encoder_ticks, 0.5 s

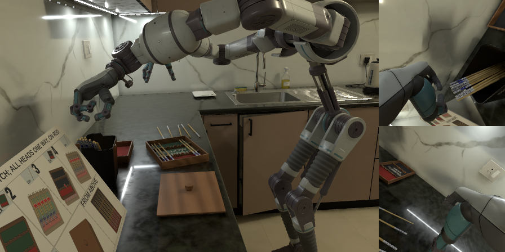R joints 74 65 -40 121 -124 82 -135, 677 -332 1066, 0 0 -100, 100 0 0, 119, tips 21 -14 152, 30 130 154, 6 130 154. L joints 129 36 -123 77 47 -67 43, 948 408 1050, 2 69 -72, -100 -1 -4, 3, tips 24 -42 133, 27 -75 135, 9 -55 93. Torso joints 470. Base. Camera 814 1361 1284, -16 -95 -28, -98 18 -4
2888,2791,1596,3424,637,2986,506,119,21,-14,152,30,130,154,6,130,154,3519,2463,647,2921,2587,1281,2542,3,24,-42,133,27,-75,135,9,-55,93,470,0,0,2048

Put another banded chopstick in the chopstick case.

2889,2791,1596,3426,636,2988,508,119,21,-14,152,30,130,154,6,130,155,3522,2506,643,2983,2504,1323,2591,2,24,-43,133,27,-74,135,9,-55,93,470,0,0,2048
